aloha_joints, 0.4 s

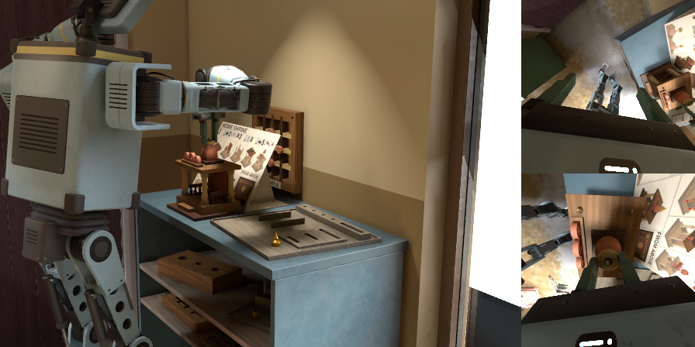R joints 95 29 -82 103 88 -96 -12, 432 -104 245, 0 1 -100, 100 -9 0, 37. L joints 126 62 -86 118 116 -108 88, 335 293 420, 0 0 -100, 46 -89 0, 110. Torso joints 512. Base. Camera -1262 -1600 610, 78 59 -21, 60 -80 0
[2.201, 1.082, -1.492, 2.061, 2.019, -1.887, 1.541, 1.00, 1.657, 0.513, -1.423, 1.795, 1.536, -1.684, -0.206, 0.34, 0.512, 0.000, 0.000, 0.000]

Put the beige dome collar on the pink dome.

[2.201, 1.082, -1.492, 2.061, 2.019, -1.888, 1.541, 1.00, 1.652, 0.510, -1.427, 1.791, 1.532, -1.683, -0.207, 0.00, 0.511, 0.000, 0.000, 0.000]
